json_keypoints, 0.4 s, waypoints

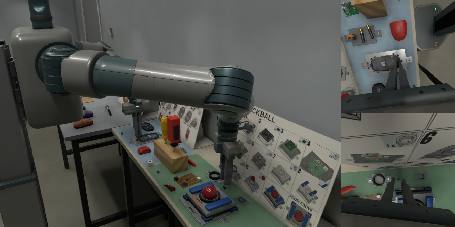R 562 -311 38, 0 0 -100, -23 -97 0, 23. L 423 233 35, 0 0 -100, -100 0 0, 7. Base. Camera -13 -1050 656, 41 84 -36, 89 -45 -3
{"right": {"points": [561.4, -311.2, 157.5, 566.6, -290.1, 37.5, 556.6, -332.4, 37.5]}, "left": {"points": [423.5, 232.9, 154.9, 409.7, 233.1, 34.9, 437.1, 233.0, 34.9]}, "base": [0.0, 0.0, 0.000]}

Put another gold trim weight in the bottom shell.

{"right": {"points": [561.5, -311.3, 157.5, 566.7, -290.0, 37.5, 556.6, -332.3, 37.4]}, "left": {"points": [423.7, 232.5, 152.1, 411.2, 232.6, 32.1, 435.9, 232.5, 32.1]}, "base": [0.0, -0.1, 0.000]}
